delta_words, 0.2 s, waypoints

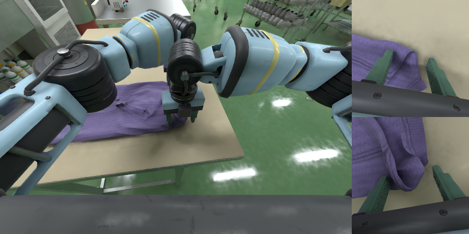R 18 345 229, 0 100 0, 99 0 15, 70. L 0 356 444, -8 99 7, 99 7 14, 55. Base. Head 0 55. Camera 1172, 0 82 57, 100 0 0

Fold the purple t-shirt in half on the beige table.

R right 0 L left 1 down 3 close 8 B500500500
